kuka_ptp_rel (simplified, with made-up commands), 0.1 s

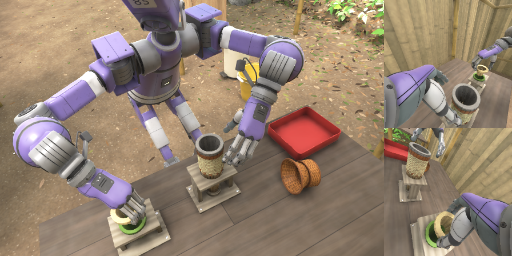R joints 110 75 -56 91 100 -76 -21, 538 -379 957, 0 0 -100, 82 58 0, 67, tips 15 5 125, 21 86 125, 5 88 125, -13 83 122. L joints 124 21 -67 77 99 -66 29, 575 -87 1024, -34 -44 -83, -79 61 0, 89, tips 15 5 125, 21 -99 125, 4 -99 125, -13 -99 122. Torso joints 299. Base. Camera 928 -364 1537, -63 32 -71, 54 83 -10

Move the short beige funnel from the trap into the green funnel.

R: PTP_REL {A1 -1.59, A2 0.42, A3 -0.33, A4 0.42, A5 0.01, A6 1.82, A7 -0.47}
R: GRIP(52.2)
L: PTP_REL {A1 2.33, A2 -0.85, A3 -1.47, A4 1.15, A5 -2.67, A6 -1.18, A7 2.23}
L: GRIP(89.4)
